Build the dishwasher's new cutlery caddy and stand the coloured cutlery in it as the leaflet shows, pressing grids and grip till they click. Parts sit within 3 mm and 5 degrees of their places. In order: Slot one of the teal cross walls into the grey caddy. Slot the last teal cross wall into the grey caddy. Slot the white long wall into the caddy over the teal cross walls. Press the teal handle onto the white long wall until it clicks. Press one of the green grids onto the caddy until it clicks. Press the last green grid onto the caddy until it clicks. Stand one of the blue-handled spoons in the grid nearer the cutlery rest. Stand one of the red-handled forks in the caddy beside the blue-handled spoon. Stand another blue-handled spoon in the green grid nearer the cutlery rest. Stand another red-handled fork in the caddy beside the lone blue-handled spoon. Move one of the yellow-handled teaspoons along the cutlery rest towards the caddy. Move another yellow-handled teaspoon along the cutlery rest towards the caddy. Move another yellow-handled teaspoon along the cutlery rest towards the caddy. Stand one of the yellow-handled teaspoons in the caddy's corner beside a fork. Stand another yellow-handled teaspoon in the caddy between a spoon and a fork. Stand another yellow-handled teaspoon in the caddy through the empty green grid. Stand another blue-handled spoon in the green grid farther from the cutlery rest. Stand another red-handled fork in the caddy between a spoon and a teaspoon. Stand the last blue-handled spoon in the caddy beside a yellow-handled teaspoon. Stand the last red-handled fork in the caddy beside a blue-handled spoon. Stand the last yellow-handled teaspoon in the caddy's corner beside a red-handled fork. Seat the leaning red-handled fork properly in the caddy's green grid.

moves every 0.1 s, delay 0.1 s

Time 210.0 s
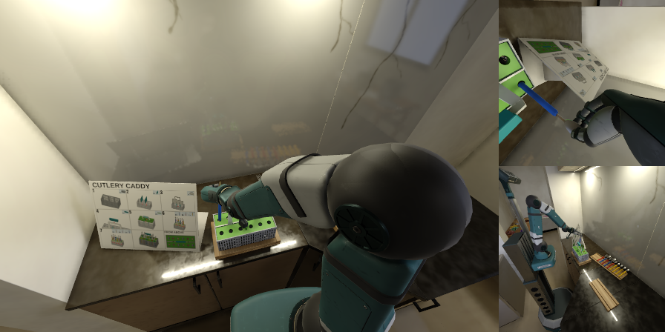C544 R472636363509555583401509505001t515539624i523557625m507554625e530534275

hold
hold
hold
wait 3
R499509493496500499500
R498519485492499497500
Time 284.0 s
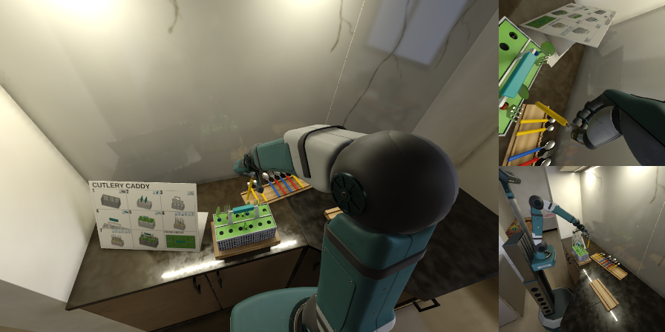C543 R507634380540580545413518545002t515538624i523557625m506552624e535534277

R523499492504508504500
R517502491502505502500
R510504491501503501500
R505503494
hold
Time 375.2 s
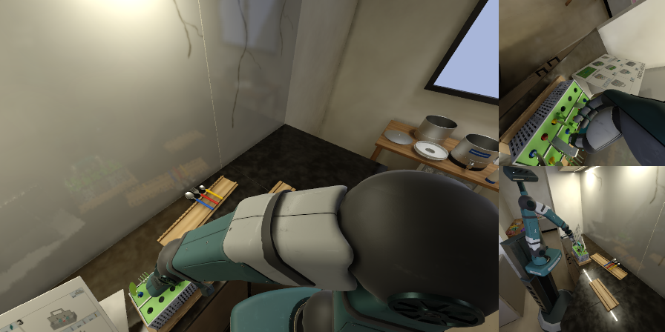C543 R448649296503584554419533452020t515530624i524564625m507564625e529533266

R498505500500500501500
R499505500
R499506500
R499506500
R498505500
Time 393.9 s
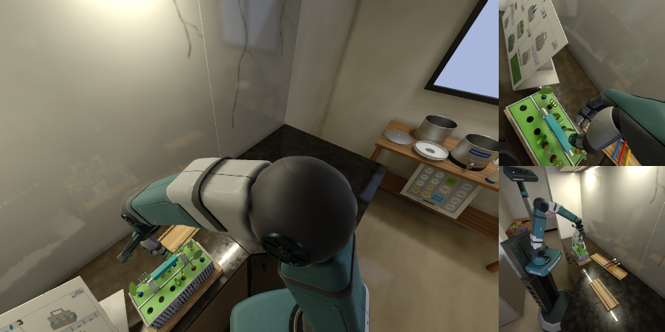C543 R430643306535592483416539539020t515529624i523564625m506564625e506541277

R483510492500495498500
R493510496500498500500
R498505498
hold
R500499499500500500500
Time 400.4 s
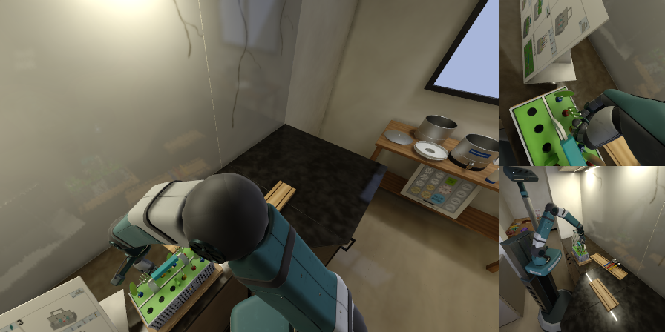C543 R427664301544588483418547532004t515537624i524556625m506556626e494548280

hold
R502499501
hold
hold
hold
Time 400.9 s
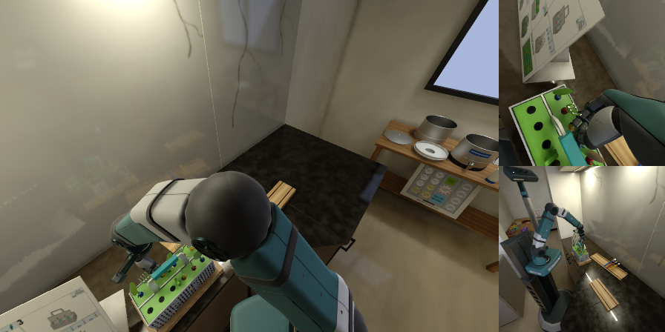C543 R428663302544588482418548533004t514537624i524556625m506557626e495548280

R502500501t501504499i500498499m500496498
R502500502t501500500i500499500m500499500
Rt500499500i500501500m500501500
R501499501
R500499501500500500500t500501500
R500500501
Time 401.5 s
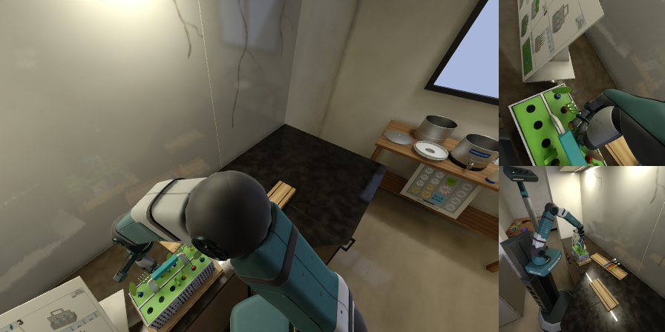C543 R428663303544588482418548533008t514535624i524557625m506558626e494548280

Ri500499500m500499500
hold
hold
Rt500498499i499502500m500502499
Ri499503500m500503499
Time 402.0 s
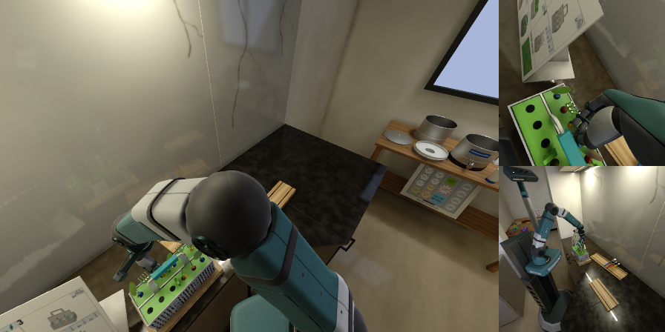C543 R428663303544588482418548533007t514535625i524557625m506558627e494548280

Rt500498499
Rt501500500i500502500m500503500
R501493501500501500500t501500501m500501500
R502481505
R503472506501498501500t500496501i501504500m500503500
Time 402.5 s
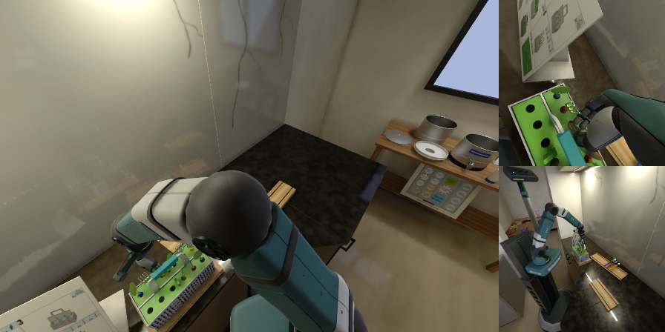C543 R429661303544588482419548533012t515534624i523560625m506561626e497547280

R504471504502493502500t500496500
R505476501503489503500
R506484499504485503500
R507489497505483503500
R509490495505484503500
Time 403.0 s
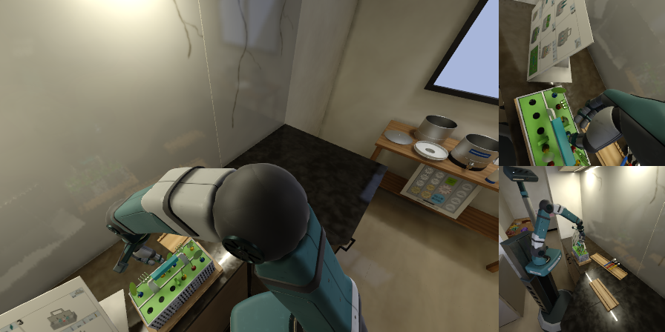C543 R431649305542591495411542520019t515530624i524564625m506564626e506541276

R512489494505484504500
R514489494506484504500
R515490493506484503500
R516492493506484503500
R515494493507484503500
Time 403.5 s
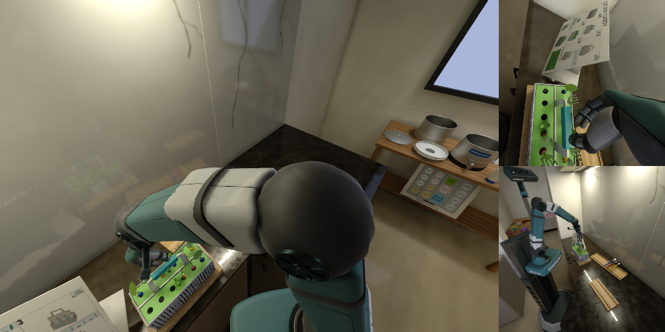C543 R438643302533593518406535495019t515530624i524564625m506564626e518536271

R515498494507484503500
R514501494507484502500
R513501494507484502500
R512501495508485503500
R512501495508485503500
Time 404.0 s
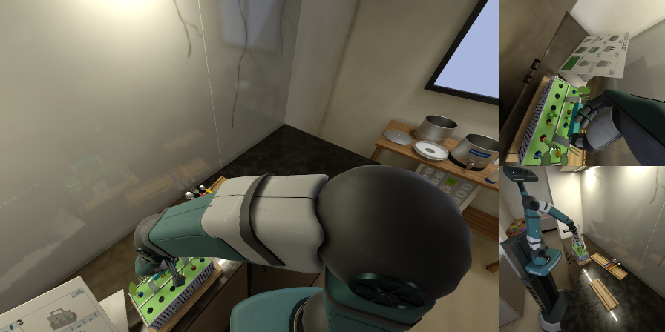C543 R445642300519590539410532471019t515530624i524564625m506564626e528533266

R511502496507486502500
R509504497506489502500
R506507497505492502500
R504511498503495501500
R502510499502497500500
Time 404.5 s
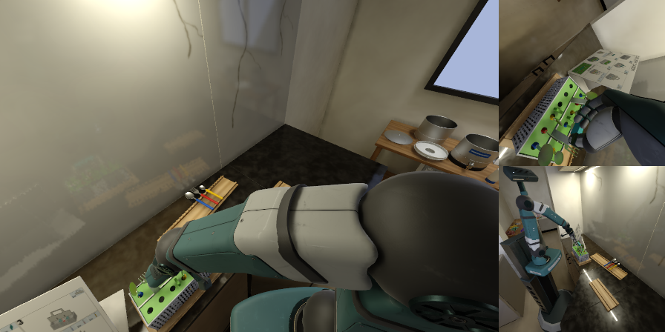C543 R449645299506585552416532456019t515530624i524564625m506564626e532533265

hold
hold
hold
R500500500
hold
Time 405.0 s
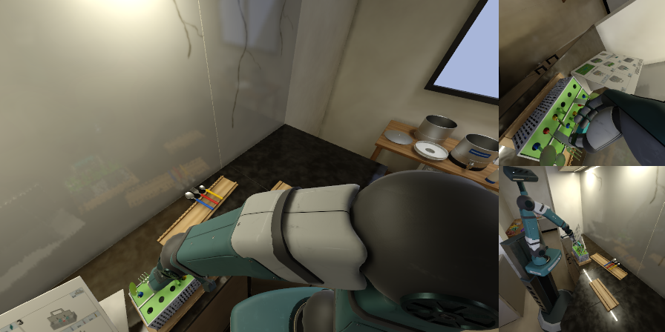C543 R449647298505584553417533455019t515530624i524564625m506564626e532533265

hold
hold
R499513500500500500500
R497526500
R495531503
R495531504
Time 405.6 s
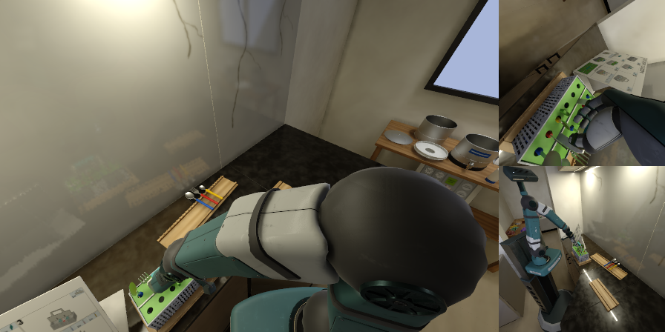C543 R448656299505584553417533455019t515530624i524564625m506564626e523534268

R496525503
R498517502500501500500
R499509501
hold
hold
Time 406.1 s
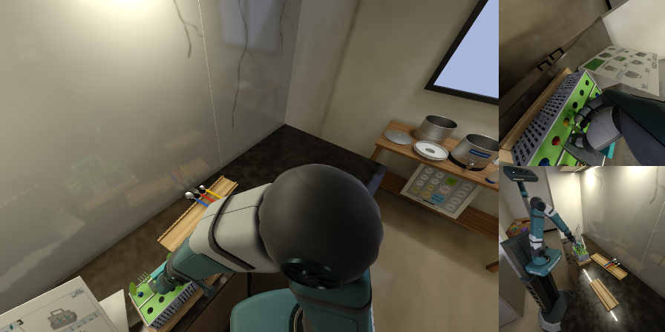C543 R447664300506585553417533456019t515530624i524564625m506564626e514537271

Rt500506500i500495500m500494500
hold
Ri500495500m500494500
Rt500505500i500495500m500494499
Rt500504500i500495500m500494499
Rt500504500i500494500m500494500
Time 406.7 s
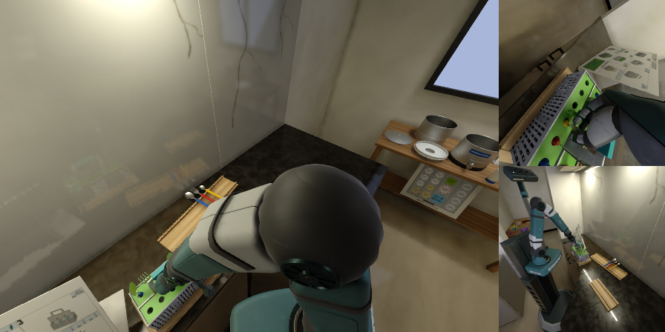C543 R447664300505585553417533456006t515536625i524558626m506556625e515537271

Rt500501500i499498500m500499500
Rt501505498i499497499m500499499
Rt501510497i498496498m499497498
Rt501511496m499496497
Rt501511497i499494498m500495498
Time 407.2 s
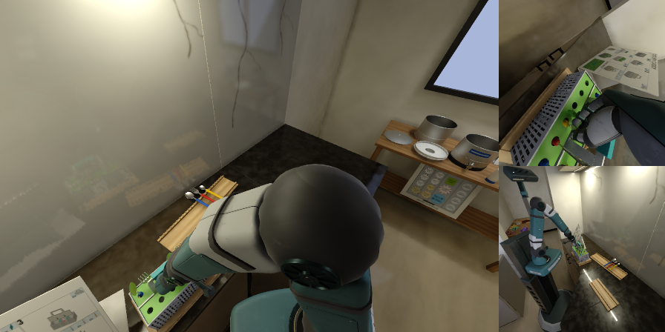C543 R447664300505585553417533456003t515538624i524556626m506555625e515537271

Ri499493498m500495498
Rt500509497
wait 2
R501500501
hold
R502500502
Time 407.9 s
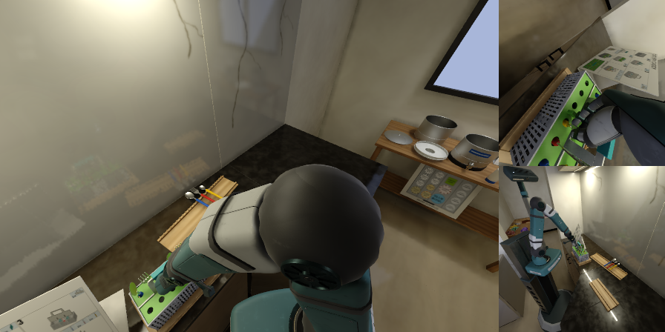C543 R447664300505585553417533456002t515538624i524556626m506554625e515537271

hold
hold
hold
R501499501
R501498500501499500500
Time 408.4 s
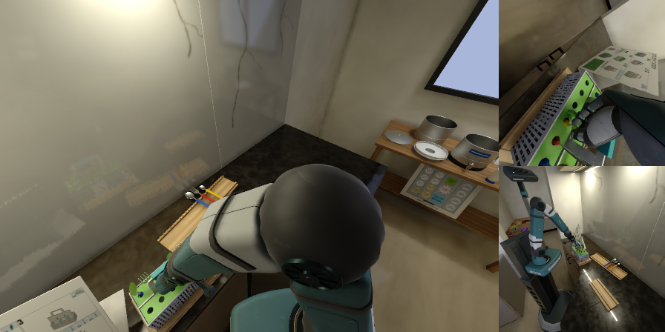C543 R447664300505584553417533456002t515538624i524556626m506554625e515537271

R501498499
R501498499500499500500
R501499499
hold
hold
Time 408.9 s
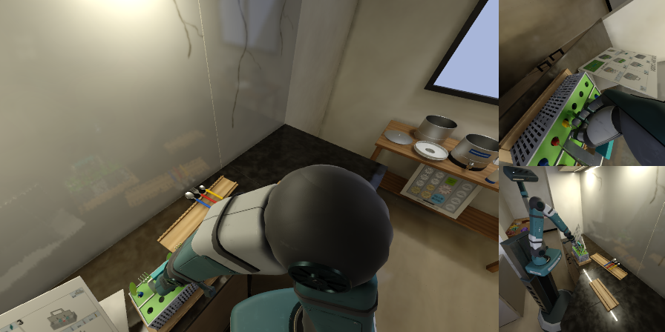C543 R447663299504584554417533455002t515538624i524556626m506554625e516536270

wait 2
R500500500
R500500499
R500499499
hold
R500500500
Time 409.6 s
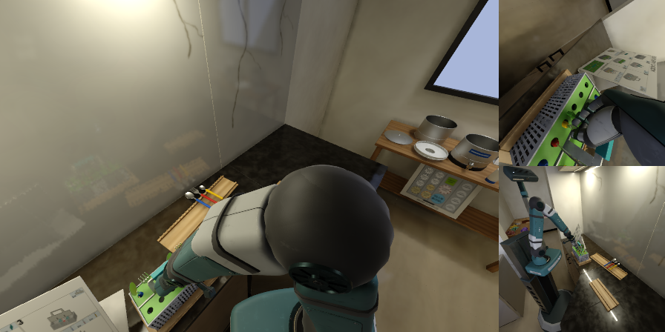C543 R447663299504584554417533455001t515538624i524556626m506554625e516536270

hold
hold
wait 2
R500502500
R500504500
hold
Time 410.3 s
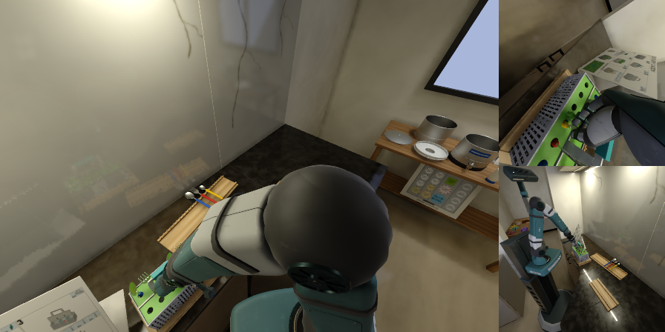C543 R447664299504584554417533455001t515538624i524555626m506554625e515537271

R501501501
hold
hold
Rt500507498i499495498m500497498
Rt500502499i500498499m500499499
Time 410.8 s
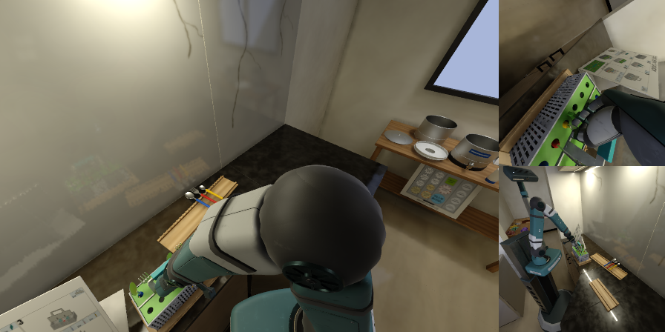C543 R447664299504584554417533455001t515538624i524555626m506554625e515537271

Rt500499500i500501500m500501500
Rt500497500i500503500m500503500
Rt500496500i500505500m500505500
hold
R500500500t500498500i500504500m500503500
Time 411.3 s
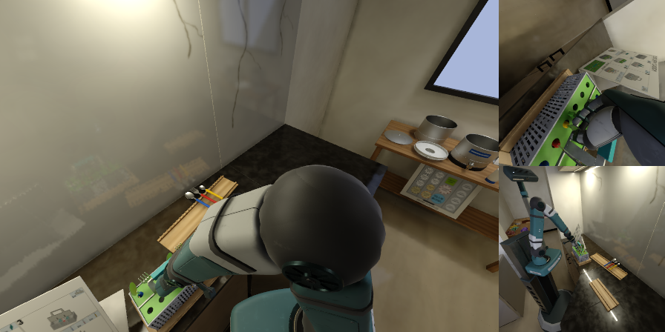C543 R447664299504584554417533455010t515534624i525560626m506559625e515537271

Ri499501500m500502500
R500498500
R500487500
R501473501t500494500i500505499m500506500
R508463506501500499500
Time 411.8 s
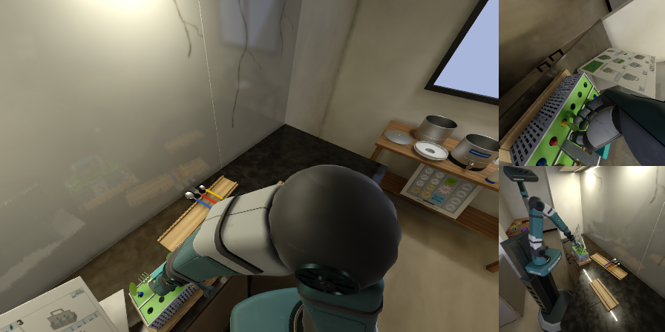C543 R447658299504584554417533455014t515533624i524561626m506561625e520535269

R514460514502500498500i500504500
R516468528504500497500
R513480541505500496500
R504492550505500495500
R495502554505499495500
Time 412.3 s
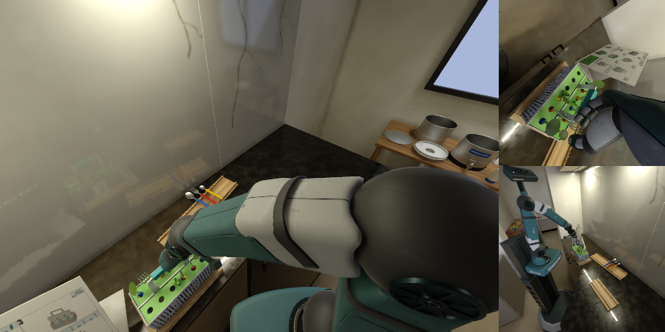C543 R453644315509580559419541457023t515528624i524566626m506566625e530533267

R488510554505497495500
R485514552505495495500
R483518550504494494500
R482522548504493494500
R482526546504491495500
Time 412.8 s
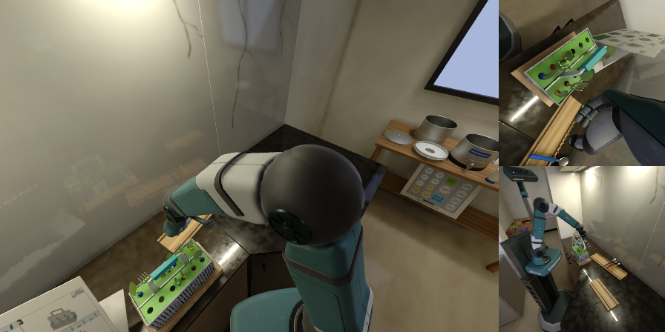C543 R444652342511574566429552453023t515528624i524565626m506566625e511540283

R483528544505490495500
R483529543504490495500
R482529543504490495500
R482528543504490495500
R482527542503490495500
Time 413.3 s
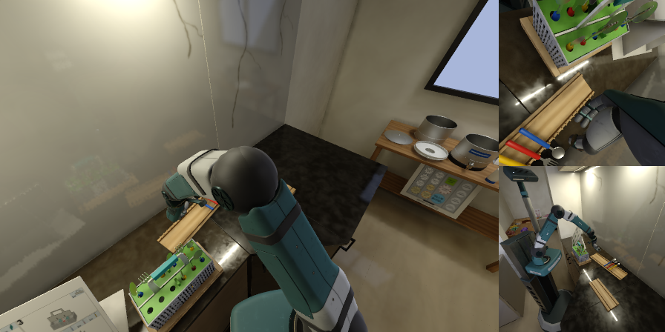C543 R434667366506569572444562445023t515528624i524565626m506566625e496555300

R482526543503490495500
R482525544503491496500
R482525544503492496500
R483525543502492497500
R485525536502494497500
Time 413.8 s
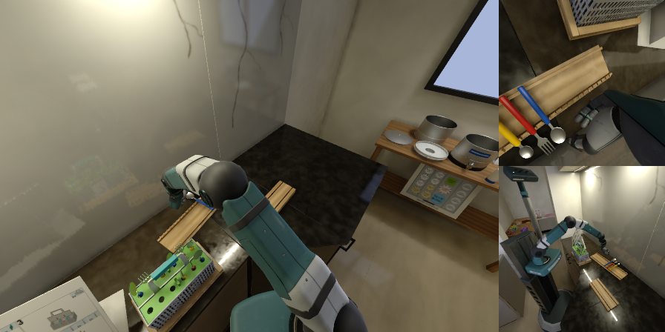C544 R424680389500566575459569440023t515528624i524565626m506566625e486578315

R489525528502495498500
R494522517
R497517508501499500500
R499510503
hold
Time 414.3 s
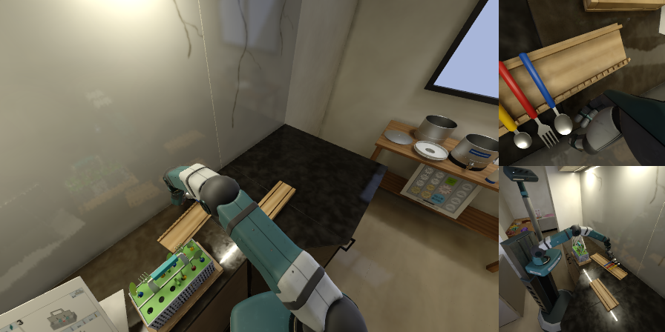C543 R421689398498565576463570439023t515528624i524565626m506566625e483593320

hold
hold
R500500500
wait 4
R500500499
hold
R499500499
hold
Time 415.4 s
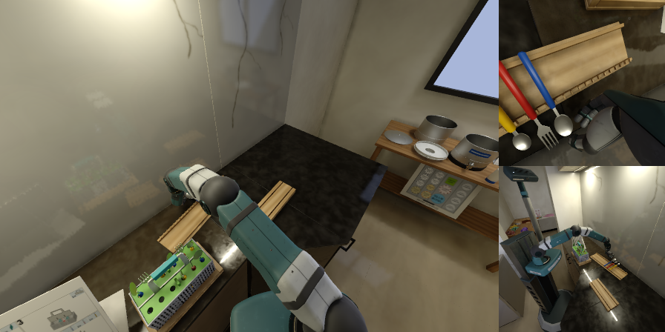C543 R420690398498565576463570439023t515528624i524565626m506566625e483593320

hold
hold
R502506501
R503512501
R503515501
R502514501
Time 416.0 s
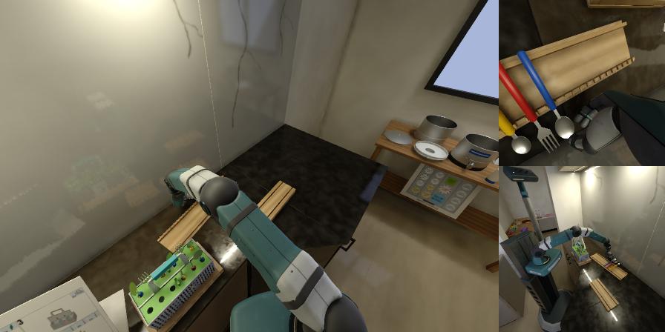C543 R421693398498565576463570439023t515528624i524565626m506566625e483595321

R502510503
R503507505
R505504507500501500500
R505501508500502500500t500505500i500495500m500496500
R504500507
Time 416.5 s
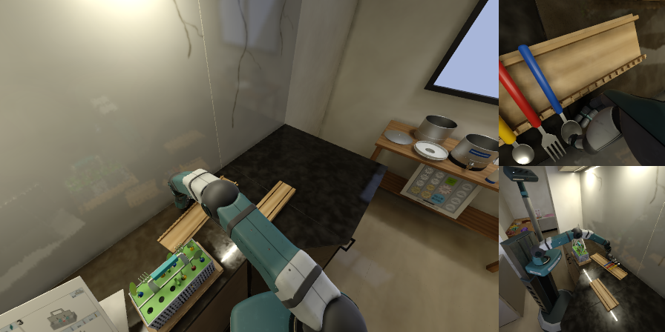C543 R423697400499565576463571440023t515528624i524565625m506566625e483599323

R503500506500501500500m500496500
R502500503m500499500
Rt501506498i500497499m500497499
Rt500501500i500499500m500499500
Rt501504499i500497499m500498499
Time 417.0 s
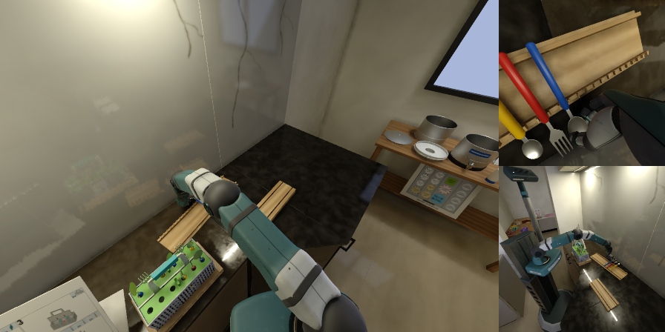C543 R424698402500565576462570440011t515535624i524559625m506561625e484600324

R501500500t501506498i499497499m500497499
Rt500502501i500496500m500496501
Rm500497501
Rt499494502i501497501m500497501
Ri500496500m500495500
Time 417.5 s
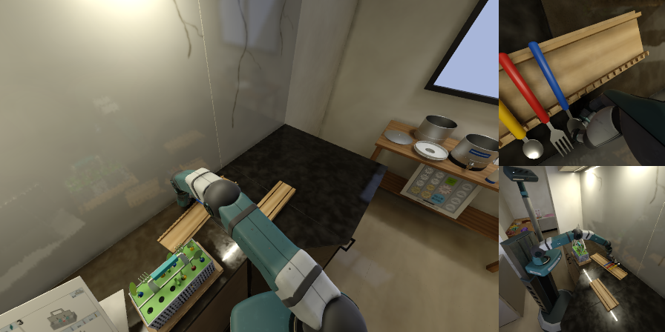C543 R424698402500565576462571440005t515537624i524556625m506557625e484599324

Ri500495500m500495500
Rm500495500
Rt500506499i499498499m500499499
Rt501511497i499497498m500499498
Rt501514497i499496498m499498498
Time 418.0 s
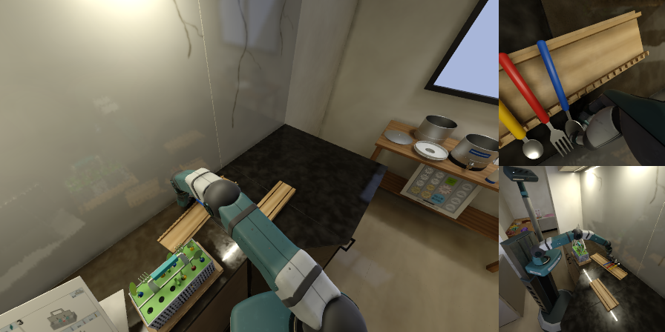C543 R424698402500565576462571440003t515535624i524552625m507553625e484599324

Rt501511497i499495498m499496498
Rt501509497
hold
hold
R500491501
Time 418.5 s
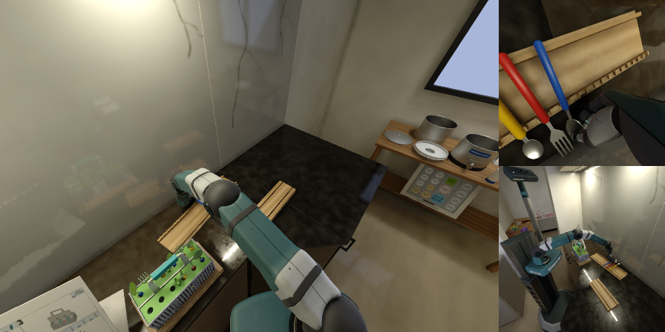C543 R424698402500565576462571440001t515536624i524553625m506553625e484599324

R500482501501501501500
R500478500
R500477500
R500486500
R501495500
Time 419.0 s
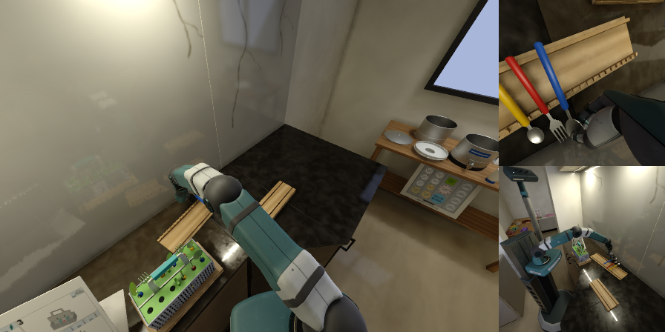C543 R424688403500564577461571441001t515536624i524553625m506553625e485593322

hold
hold
R498490495500500500500
R496482488500500501500
R492485474501499503500
